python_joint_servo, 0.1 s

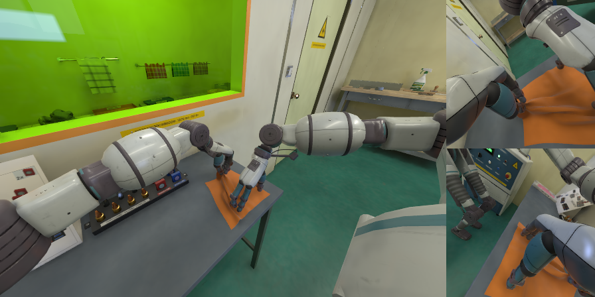R joints 100 96 -80 123 121 -63 -75, 458 -407 32, 1 0 -100, 0 100 0, 114, tips 21 -9 153, 30 126 155, 6 126 155. L joints 113 -4 -85 80 83 -57 -7, 620 -409 61, 0 0 -100, 0 100 0, 0, tips 21 -49 152, 30 -67 154, 6 -66 153. Torso joints 335. Base. Head -42 32. Camera 230 -60 507, 63 -57 -53, -67 -74 0
right.servo_j([1.745, 1.674, -1.392, 2.141, 2.120, -1.103, -1.312])
right.gripper.move(0.114)
right.move_thumb(0.021, -0.009, 0.153)
right.move_index(0.030, 0.126, 0.155)
right.move_middle(0.006, 0.126, 0.155)
left.servo_j([1.975, -0.072, -1.477, 1.404, 1.450, -0.999, -0.129])
left.gripper.move(0.000)
left.move_thumb(0.021, -0.049, 0.152)
left.move_index(0.030, -0.067, 0.154)
left.move_middle(0.006, -0.066, 0.153)
torso.move(0.335)
base.move(0.000, 0.000, 0.000)
head.move(-0.733, 0.557)

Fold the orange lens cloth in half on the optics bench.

right.gripper.move(0.099)
right.move_thumb(0.021, 0.000, 0.153)
right.move_index(0.030, 0.119, 0.155)
right.move_middle(0.006, 0.117, 0.155)
left.move_thumb(0.022, -0.055, 0.150)
left.move_index(0.030, -0.063, 0.153)
left.move_middle(0.006, -0.065, 0.153)
